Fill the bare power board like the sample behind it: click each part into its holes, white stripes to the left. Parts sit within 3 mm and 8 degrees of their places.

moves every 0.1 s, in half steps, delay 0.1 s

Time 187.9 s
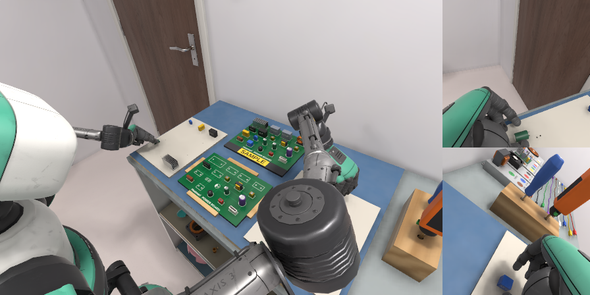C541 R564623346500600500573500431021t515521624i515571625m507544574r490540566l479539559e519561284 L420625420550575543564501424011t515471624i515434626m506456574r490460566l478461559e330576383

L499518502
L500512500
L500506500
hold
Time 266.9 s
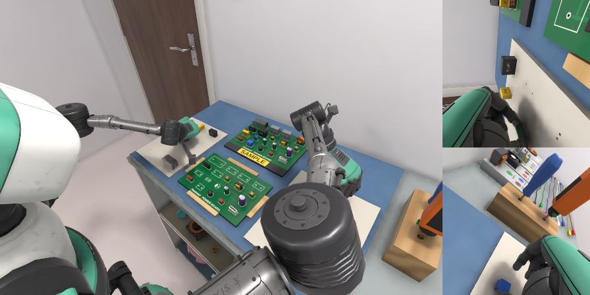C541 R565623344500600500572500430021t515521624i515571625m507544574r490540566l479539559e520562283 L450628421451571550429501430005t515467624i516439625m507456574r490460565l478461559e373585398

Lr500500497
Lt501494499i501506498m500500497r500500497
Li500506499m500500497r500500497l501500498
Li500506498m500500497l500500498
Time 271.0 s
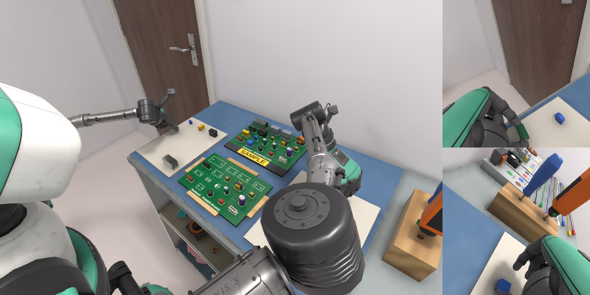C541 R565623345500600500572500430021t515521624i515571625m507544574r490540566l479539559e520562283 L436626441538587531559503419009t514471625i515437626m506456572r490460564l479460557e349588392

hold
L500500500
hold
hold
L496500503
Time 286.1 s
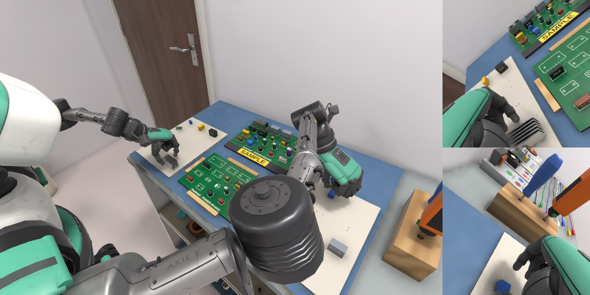C541 R565623344500600500572500430021t515521624i515571625m507544574r490540566l479539559e511561286 L443623389500600501432501426021t515479624i515429626m506456574r490460567l478461560e351587410

Lt500496500i500506500
L500500500t500496500i500506500
Lt500496500i500506500
Lt500496500i500507500
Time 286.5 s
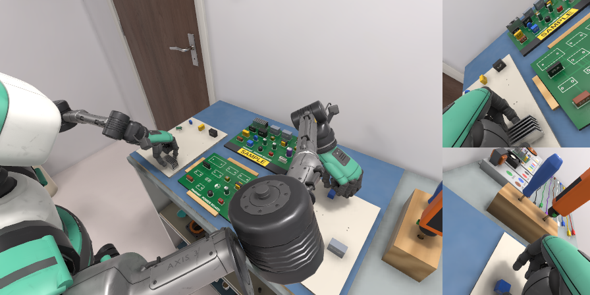C541 R565623344500600500572500430021t515521624i515571625m507544574r490540566l479539559e511561286 L443624389500600501432501426014t515475624i515435626m506456574r490460567l478461560e350587410

Lt500496500i500502499
Lt500495500
Lt500498500i501506499
L498500499t500494498i501511498m500500498r500500498l501500498
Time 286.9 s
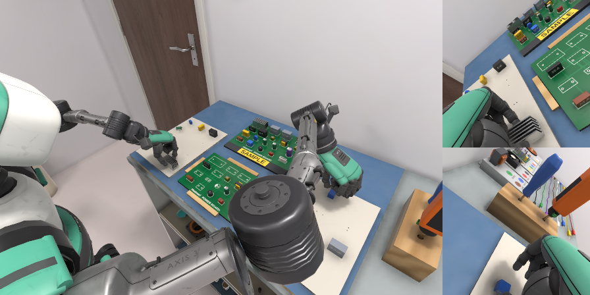C541 R565623344500600500572500430021t515521624i515571625m507544574r490540566l479539559e511561286 L443624389500600501432501426009t515472625i516438625m506456575r491459567l478461560e350587410

L498494499t501489497i502516496m500500497r500500497
L498486499t501487496i502516495l501500497
L500472500t501487497m500500497r499500497l501500497
L500460500m500500497r499500497e503480504
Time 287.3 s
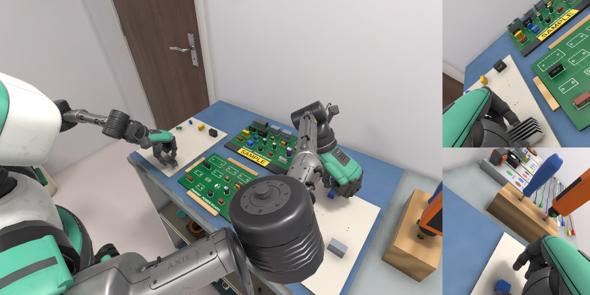C541 R566623344500600500572500430021t515521624i515571625m507544574r490540566l479539559e511561286 L443622389500600501432501426008t515472624i516442626m506456572r491460564l479461557e351586411

L500462500m500500497l500500498e503478504
L500468500t501486496m500500497r500500497l500500498
L500482500m500500497l500500498
hold
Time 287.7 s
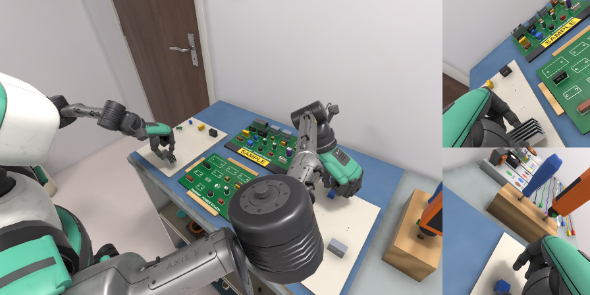C541 R565623344500600500572500430021t515521624i515571625m507544574r490540566l479539559e511561286 L443616389500600501432501426009t515473625i516442626m506456568r490460560l479461555e352583411

Lm500500497r500499497l500499498
hold
hold
L513498500m500500497r500499498l500499499
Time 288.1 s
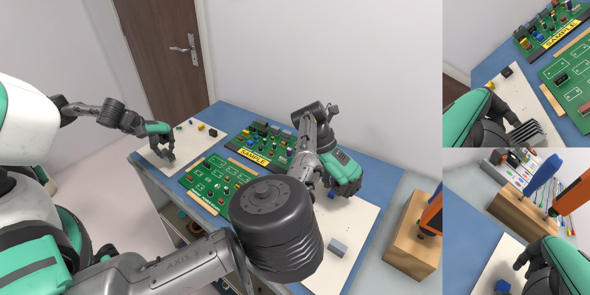C541 R565623344500600500572500430021t515521624i515571625m507544574r490540566l479539559e511561286 L443615389500600501432501426011t515474625i515441626m506455565r490459558l479460552e352583411

L531498500
L564498501
L595500503501500498500
L614500504t502483496i503517494r500499499l500499499
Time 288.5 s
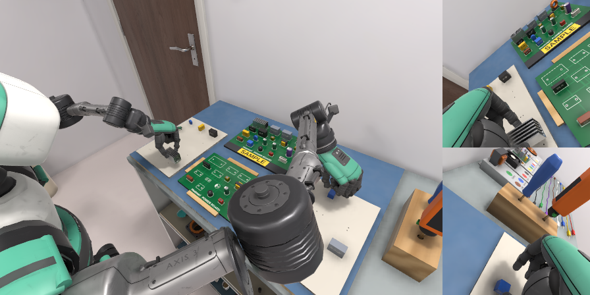C541 R565622344500600500572500430021t515521624i515571625m507544574r490540566l479539559e511561286 L452615389500600501432500426012t514475625i515440626m506455563r490458556l478459552e364584412

L621500505500502496500e605500488
L617506503e597498481
L608514503500500496500e585502478
L578522501
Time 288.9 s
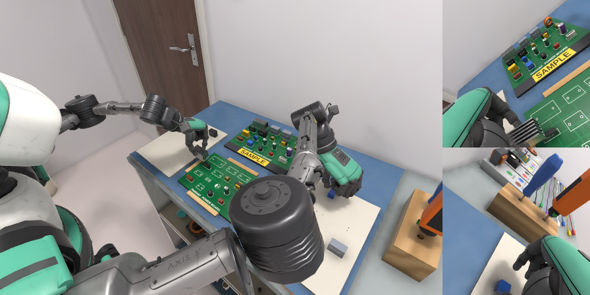C541 R566623344500600500572500430021t515521624i515571625m507544574r490540566l479539559e511561286 L476616390501600500432500427012t515475625i516440626m506455563r490457556l478458551e384585408

L540530500
L513522500
L502508501
hold
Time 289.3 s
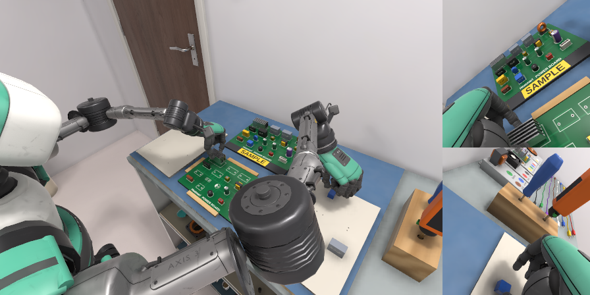C541 R565623344500600500572500430021t515521624i515571625m507544574r490540566l479539559e511561286 L484621390502600500432501427012t515475625i516440626m506455563r490457556l478458551e388586406

L498500499
hold
L498500499496500500500
L496500500489500499500
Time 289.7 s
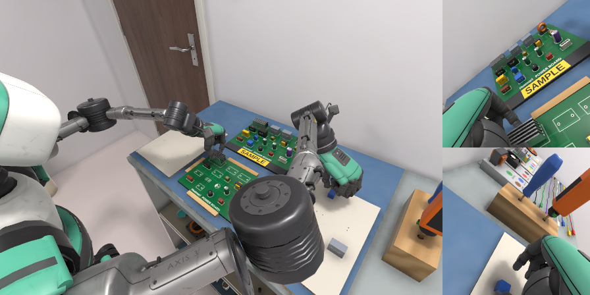C541 R566623344500600500572500430021t515521624i515571625m507544574r490540566l479539559e511561286 L484621390502600499432501427012t515475625i516440626m506455563r490457556l478458551e388587406

L496502500491500500500
L497502501496500500500
L500502500
L500504500
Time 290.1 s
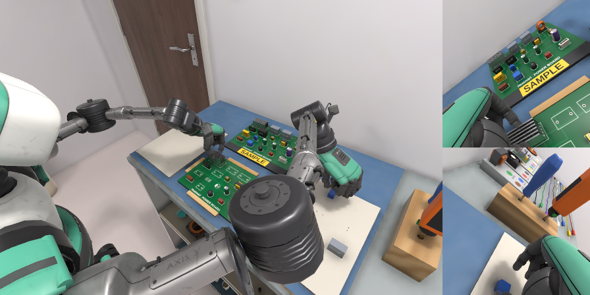C541 R565623344500600500572500430021t515521624i515571625m507544574r490540566l479539559e511561286 L484622390503600494432498427011t515475625i516440626m506455563r490457555l478458551e387588407

L500506500
L500508500
hold
hold
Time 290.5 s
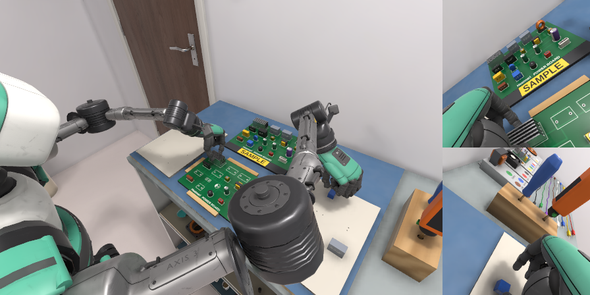C541 R565622344500600500572500430021t515521624i515571625m507544574r490540566l479539559e511561286 L484623390503600495432498427012t515476625i516440626m506455563r490457555l478458551e387588407

L500500500
L498494499501500498500
L497494501501500494500
L499496502498500490500
L499498502
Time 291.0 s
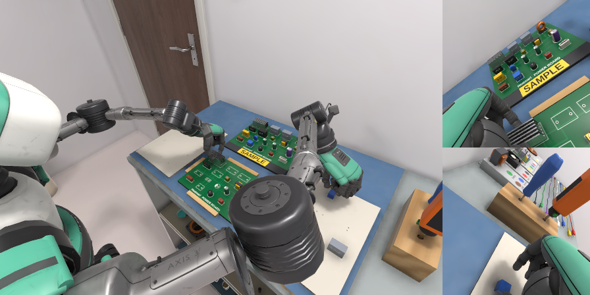C541 R566623344500600500572500430021t515521624i515571625m507544574r490540566l479539559e511561286 L483622390505600495432500427012t515476625i516440626m506455563r490457555l478458551e385588407

L499502502
L500504500
L500506500t502483496i502515495
L500508500501500498500
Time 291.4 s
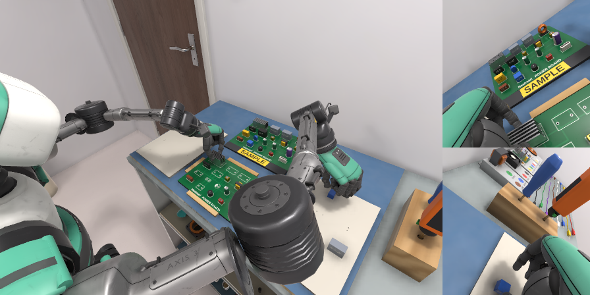C541 R565623344500600500572500430021t515521624i515571625m507544574r490540566l479539559e511561286 L484622390507600494432501427012t515475625i516441626m506455563r490457555l478458551e385589407

L500510500
hold
hold
L500502500
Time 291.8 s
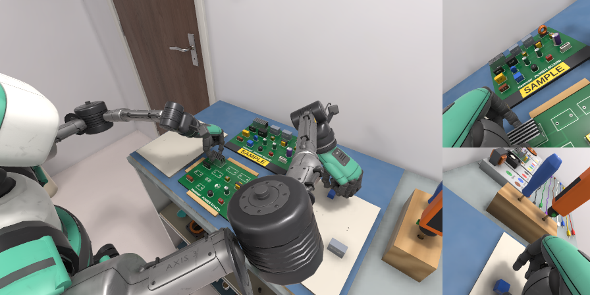C541 R565622344500600500572500430021t515521624i515571625m507544574r490540566l479539559e511561286 L484623390509599494432502427012t515476625i515441626m506455563r490457555l478458551e384589407

L498494499501500498500
L499494502501502494500
L499496502500502491500
L500500500
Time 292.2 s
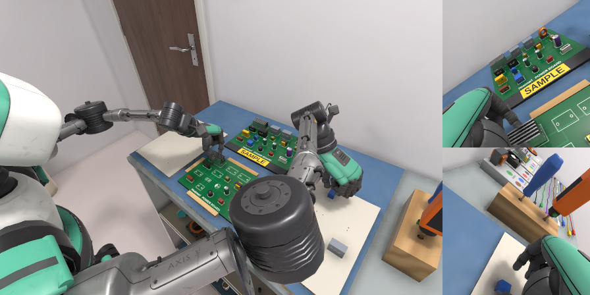C541 R566623344500600500572500430021t515521624i515571625m507544574r490540566l479539559e511561286 L484622391512599495431504427011t515474625i516442626m506455563r490457555l478458551e383590408

L501504498
L503506499
L504504502
L500504504
hold
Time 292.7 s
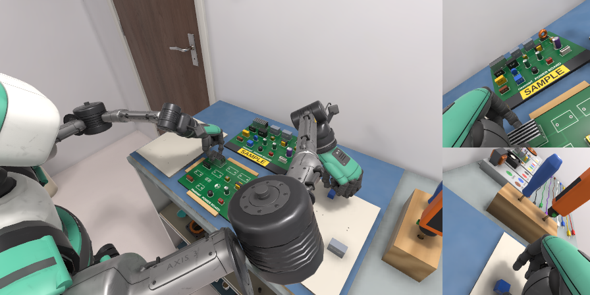C541 R565622344500600500572500430021t515521624i515571625m507544574r490540566l479539559e511561286 L484622390513599495431505427013t515476625i516441626m506455563r490457555l478458551e382590408

L498504504
L496504503
L497504501
L498504499e499494502
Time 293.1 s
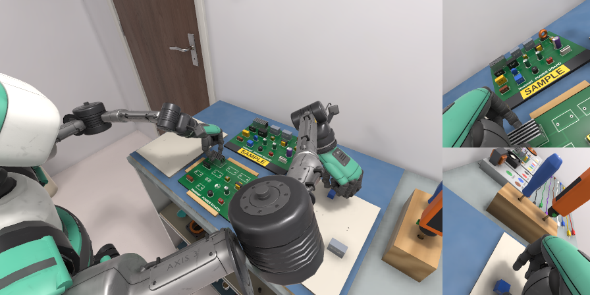C541 R565623344500600500572500430021t515521624i515571625m507544574r490540566l479539559e511561286 L483622391513599494431505427013t516476625i516441626m506455563r490457555l478458551e382590408

L499504497
hold
L501502498
L502504501
L502506501
L499510502
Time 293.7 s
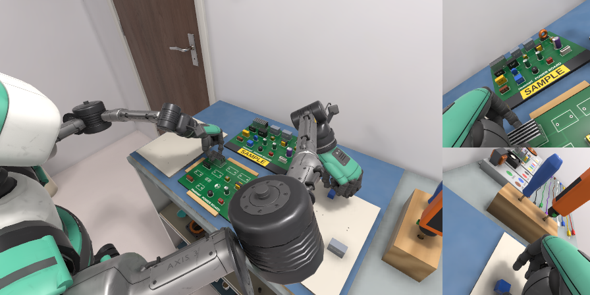C541 R565622344500600500572500430021t515521624i515571625m507544574r490540566l479539559e511561286 L484622390513599495431505427013t515476625i516441626m506455563r490457555l478458551e382589408

hold
hold
L500504500500500500500t500486497i502511496
L498500499t500495499i501504499
Lt500501500i500499500
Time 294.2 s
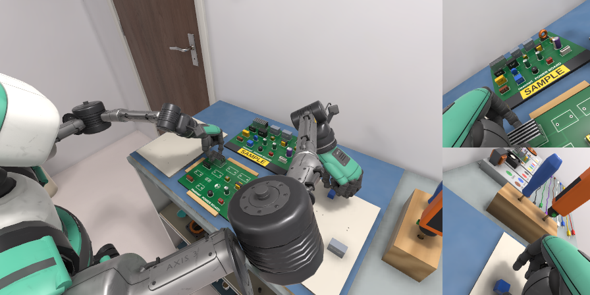C541 R565623344500600500572500430021t515521624i515571625m507544574r490540566l479539559e511561286 L484622390513599494431505427013t515476625i516440626m506455563r490457555l478458551e382590408

L500500500t500502500i500499500
Lt500502500i499499500
L500498500t500502500i499498500
L500490500t500504499i499493499m500500502r500501502l500501501
L498482499t500505499i500489499l501503503
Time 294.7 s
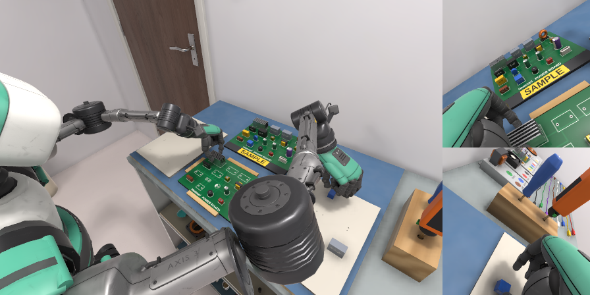C541 R565623344500600500572500430021t515521624i515571625m507544574r490540566l479539559e511561286 L484622391513599494431505427017t515479625i515438626m506455563r490457555l478458551e382589408

L491480491t500502499i500491499m500501507r500501505l500501504
L485484481t500498500i500496500m500501504r500501504l501502504
L478492473t500495500m500500506r500501506l500501506
L476498472m500500506r500501505
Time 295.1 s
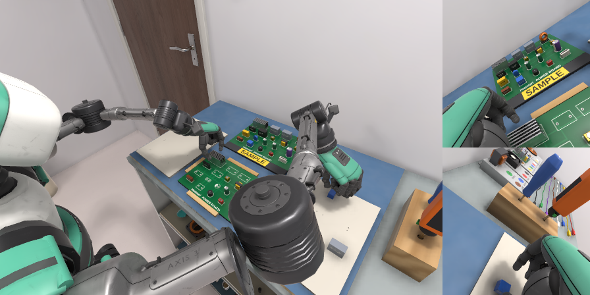C541 R565622344500600500572500430021t515521624i515571625m507544574r490540566l479539559e511561286 L481619388513599495431505427023t515481624i515429626m506456568r490459560l479460555e381589408

L483504480r500501505
L493506492m500500502r500500502
L496518500m500500501r500500501
L496528503
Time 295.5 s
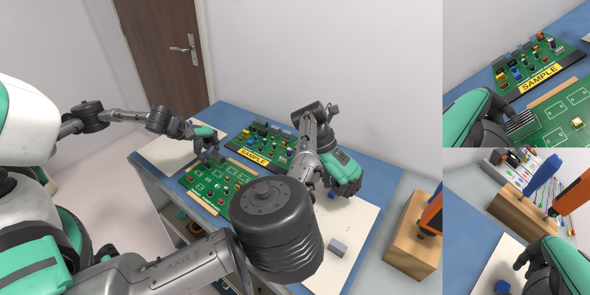C541 R565623344500600500572500430021t515521624i515571625m507544574r490540566l479539559e511561286 L479620385513599495432505427020t515478624i515429626m506457573r490460565l478461559e380590409

L493538501
L492548503e488512501
L494548504
L494544504
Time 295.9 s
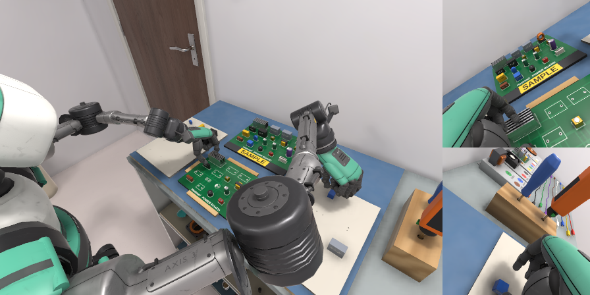C541 R565622344500600500572500430021t515521624i515571625m507544574r490540566l479539559e511561286 L479621385517598497431510428020t515478624i516429625m506457574r490460565l478461559e378590409

L497520501
L503496499i499500501
L504492500
hold
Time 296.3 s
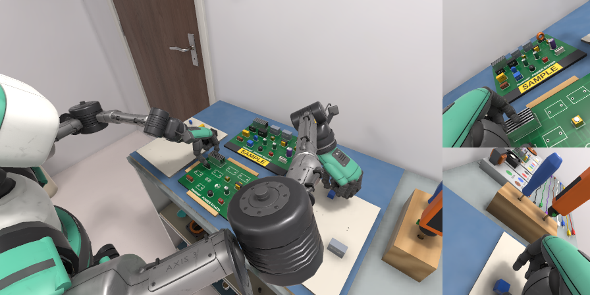C541 R566623344500600500572500430021t515521624i515571625m507544574r490540566l479539559e511562286 L479620385514599496431507428020t515478624i515429626m506457574r490460565l478461559e380589409

L498494499
hold
hold
hold
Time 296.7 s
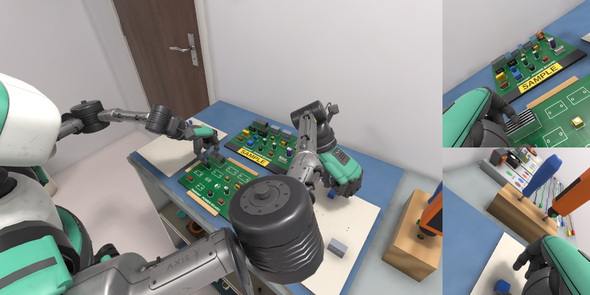C541 R565622344500600500572500430021t515521624i515571625m507544574r490540566l479539559e511561286 L479619385513599495431505427020t515478624i515429626m506457574r490460565l478461559e380589409

L498494499
L496486498
L497480501501500498500
L499480502
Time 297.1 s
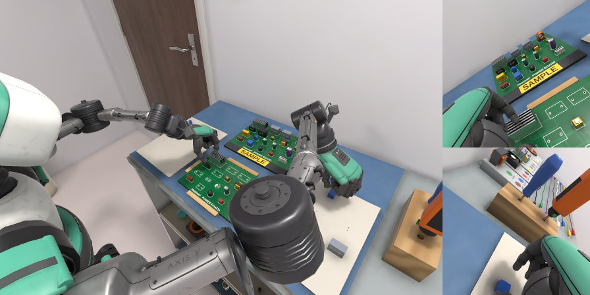C541 R565622344500600500572500430021t515521624i515571625m507544574r490540566l479539559e511561286 L478618385513599495431505427020t515478624i515429626m506457574r490460565l478461559e380588409

L499488502
hold
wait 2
Lt500503501i500495501
Lt499513502i499484502
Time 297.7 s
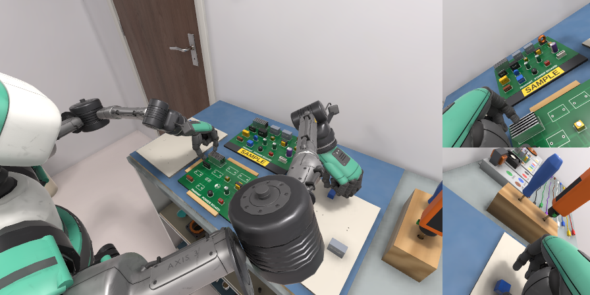C541 R565623344500600500572500430021t515521624i515571625m507544574r490540566l479539559e511561286 L478615385514599495431506427020t515478624i515429626m506457574r490460565l478461559e380588409

Lt500525501i500473500
Lt500529498i500472497
Lt500523497i501481496
hold
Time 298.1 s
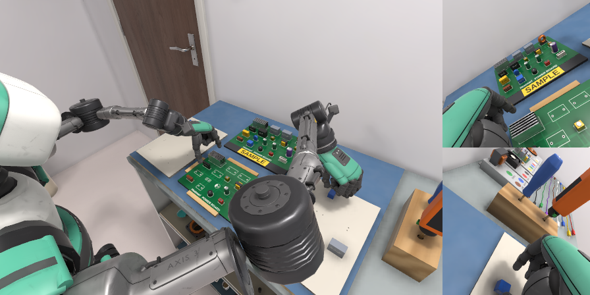C541 R565623344500600500572500430021t515521624i515571625m507544574r490540566l479539559e511561286 L478616385514599495431506427061t515504625i515400625m506457574r490460565l478461559e380588409

hold
hold
L496496504t500496501i500503501
L490494511t500490502i500508502
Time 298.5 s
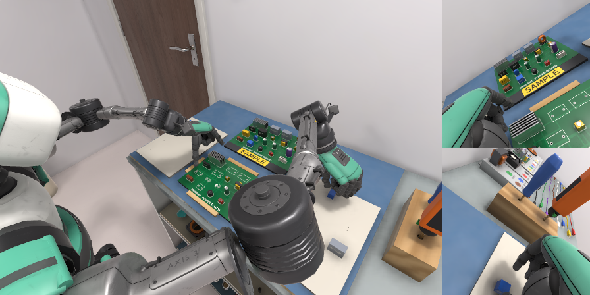C541 R565623344500600500572500430021t515521624i515571625m507544574r490540566l479539559e511561286 L478616385514599495431506427071t515512623i515395624m506457574r490460565l478461559e380588409

L483492525500498500500t500485501i500511501
L475490537498494499500t501487498i500512500
L466490550498488499500t500490494i500511494e455490509
L460494558498482499500t500490488i500512487e451490509
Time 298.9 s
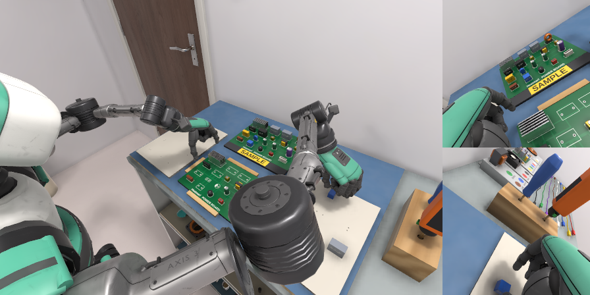C541 R566623344500600500572500430021t515521624i515571625m507544574r490540566l479539559e511561286 L474614391514599495434506425049t515496624i515408625m506457574r490460565l478461559e373587410

L455494563496478498500t501489484i501512483e450492506
L454498564496476500500t501490488i501510488
L456498565496474498500t501488493i501510494
L456500565496472498500t501490498i501510499
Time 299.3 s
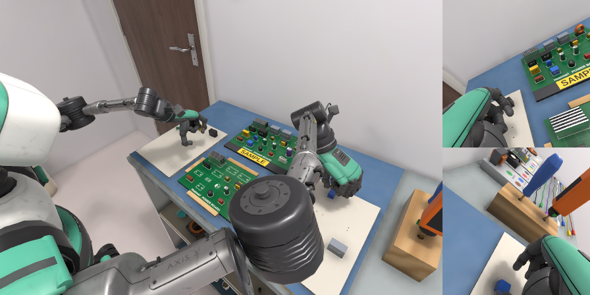C541 R565623344500600500572500430021t515521624i515571625m507544574r490540566l479539559e511561286 L465613404516599495446504416028t516484608i516423608m506457574r490460565l478461559e363586411

L456500565496472498500t501495499i501505500
L454502564496472498500i500505500
L454504564497472496500i500503500
L456502565497470496500e463492497
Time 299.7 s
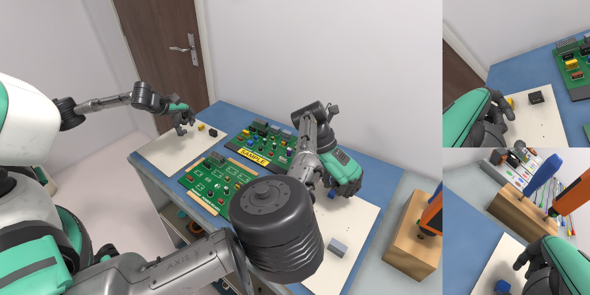C541 R565623344500600500572500430021t515521624i515571625m507544574r490540566l479539559e511561286 L456614418519598496464503407017t517477607i517432608m506457574r490460565l478461559e354586411

L456504565497470496500t500497500e466490496
L457506563497470496500t499500500i500501500
L455510563497470496500t500497499i501503499m500500498r500500499l501500499
L457514559499470497500t500499500i500500499m500500501r500500501l501500501
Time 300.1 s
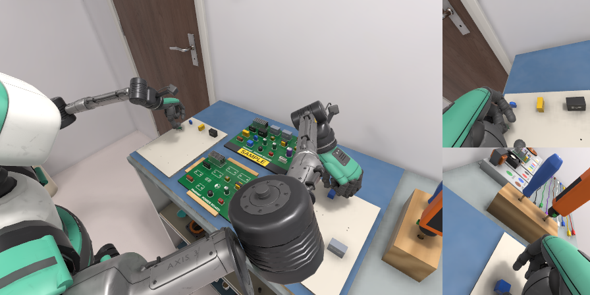C541 R565622344500600500572500430021t515521624i515571625m507544574r490540566l479539559e511561286 L447615431522597498485501401015t517476607i517434608m506457574r490460565l478461559e347585410

L463518551499476497500t500497499i500502499m500500499r499500500l501500500
L474520538498482499500t500498500i499498500m500500501r500500501l500500501
L485520521498488499500i500499501
L494518508
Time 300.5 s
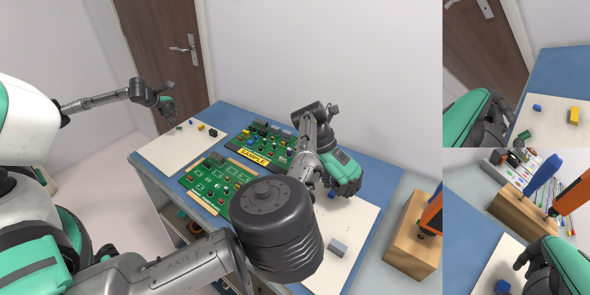C541 R565623344500600500572500430021t515521624i515571625m507544574r490540566l479539559e511561286 L440619441524597500501500400012t517473606i517434607m506457574r490460566l479461559e344586409

hold
hold
hold
hold
L500500500
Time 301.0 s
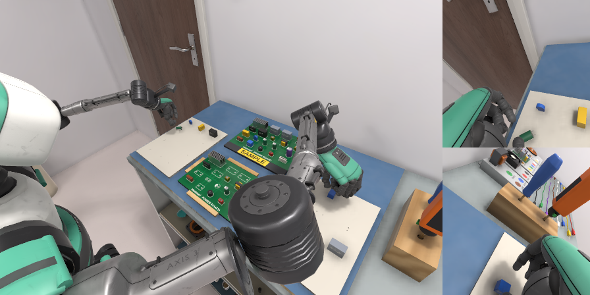C541 R565623344500600500572500430021t515521624i515571625m507544574r490540566l479539559e511561286 L440620441524597500502500400012t517472606i518433608m506457574r490460566l479461560e344586409

L500508500502502501500
L498522504
L496532503502502501500
L496536503
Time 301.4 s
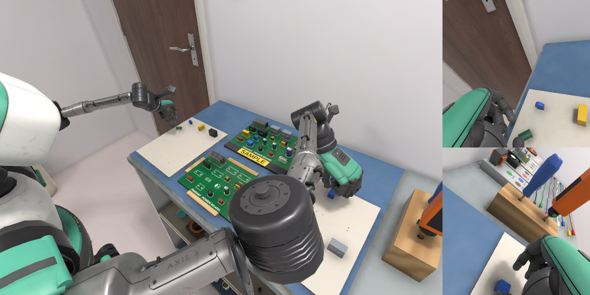C541 R565623344500600500572500430021t515521624i515571625m507544574r490540566l479539559e511561286 L440624442524597501501501400012t517472606i518433608m506457574r490460566l479461560e343587409

L498534499
L500528500
L500522500
L500516500
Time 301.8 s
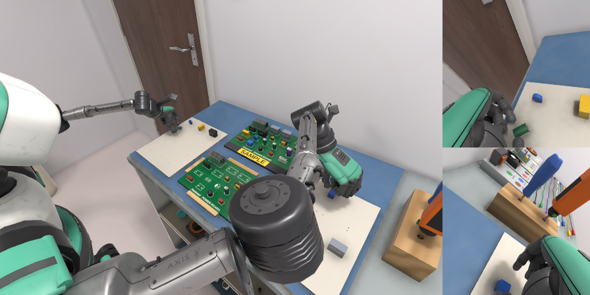C541 R565623344500600500572500430021t515521624i515571625m507544574r490540566l479539559e511561286 L439631442524597501501501400012t517472606i518433608m506457574r490460566l479461560e343589408

L500512500e497496501
L498510499
hold
hold
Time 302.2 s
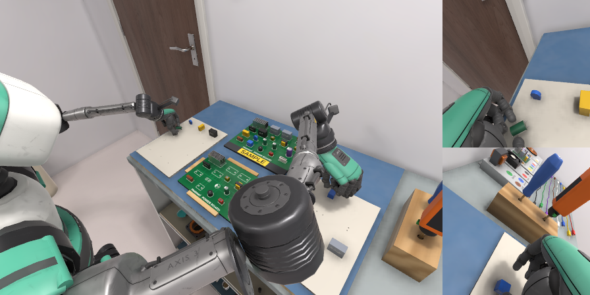C541 R565622344500600500572500430021t515521624i515571625m507544574r490540566l479539559e511561286 L439632442524597501501501400012t517472606i518434608m506457574r490460566l479461560e343589408

L500504500t500501501
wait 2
Lt500496501i500505500
L501502498498500499500
hold
Lt501496500i501505500
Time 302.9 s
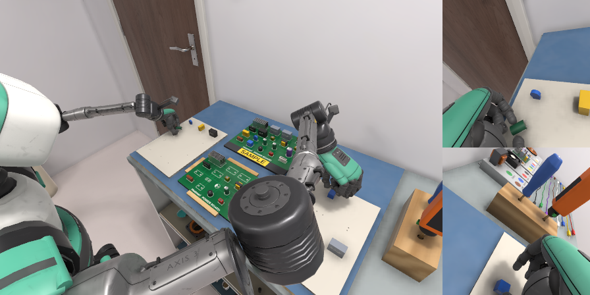C541 R565623344500600500572500430021t515521624i515571625m507544574r490540566l479539559e511561286 L440632442524597501501500400007t517470607i518438608m506457574r490460566l479461560e343589408

L501504503i501505500
Lt500497500i500505500
Li500503500
Lt500499499i500502499r500500499l500500499
Lt501498498i501503498m500500497r500500497l500500497
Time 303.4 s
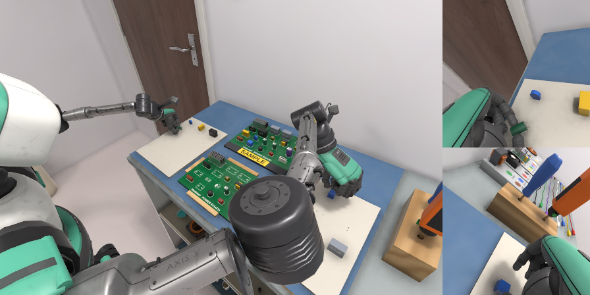C541 R565622344500600500572500430021t515521624i515571625m507544574r490540566l479539559e511561286 L440632442524597501501500400004t517468607i518442608m507457574r490460566l479461560e343589408

Ll501500497
Lt500496498i501505498m500500497r500500497
Lt499497499m500500497r500500497l501499497
hold
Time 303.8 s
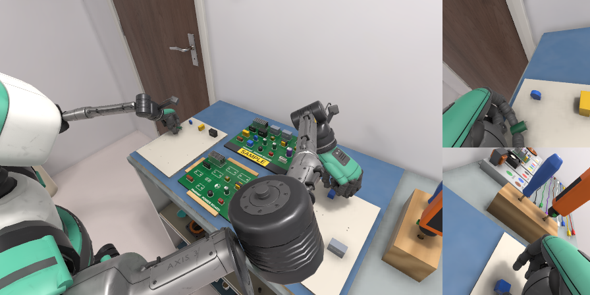C541 R565622344500600500572500430021t515521624i515571625m507544574r490540566l479539559e511561286 L440632442524597501501501400002t518467606i519443607m507457571r490460563l479461557e343589408

Lm500500497r500500497
Lm500500497r500500497l500500498
L501496498
L501492498t500498499m500500497r499499498l500499498
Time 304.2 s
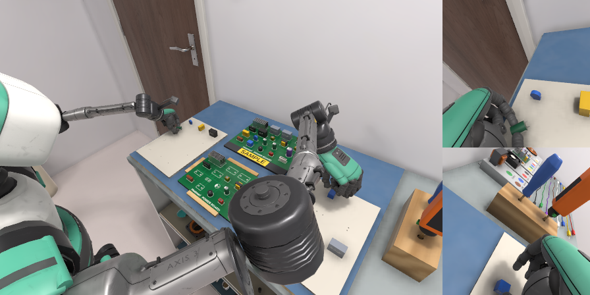C541 R565622344500600500572500430021t515521624i515571625m507544574r490540566l479539559e511561286 L440632442524597501501501400002t518466606i519442608m507457567r491460559l479460554e343589408

L500484500i500504498m500499498
L500480500t500500499i500503499m500499500r499498500l500499500
L498478499r500499501l500500501
L500480500m500500502l500500502
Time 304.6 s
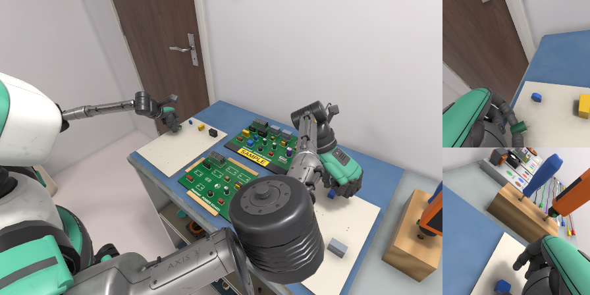C541 R565622344500600500572500430021t515521624i515571625m507544574r490540566l479539559e511561286 L440629442524597501501500400003t518467606i518442608m507456565r490459558l479459553e343588409

L500482500r500500502
L500484500
hold
hold
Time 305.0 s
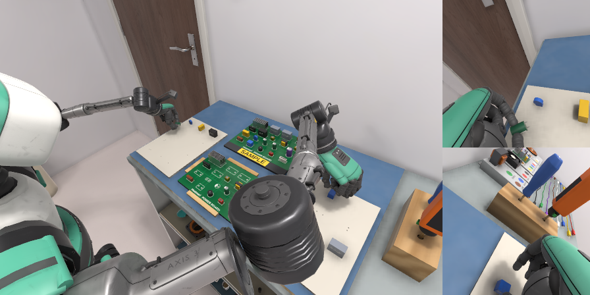C541 R565623344500600500572500430021t515521624i515571625m507544574r490540566l479539559e511561286 L440626442524597501501500400003t518467606i518442608m507456567r490458560l478459554e343587409

hold
L503496490501514503500
L507494481501530507500
L513490473502544510500
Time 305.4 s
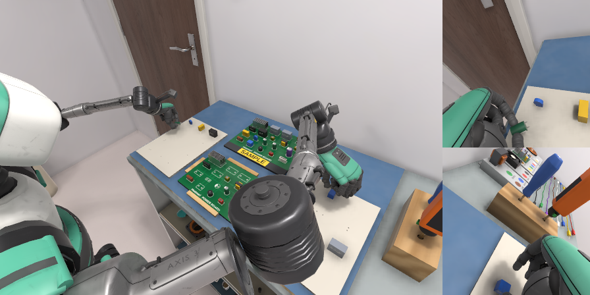C541 R565623344500600500572500430021t515521624i515571625m507544574r490540566l479539559e511561286 L440626441523597499495501400003t518467606i518442608m507456567r490458560l478459554e342587409

L515488470504552511500
L516488468504556511500
L516488468504558511500
L518488469505558512500e499488502
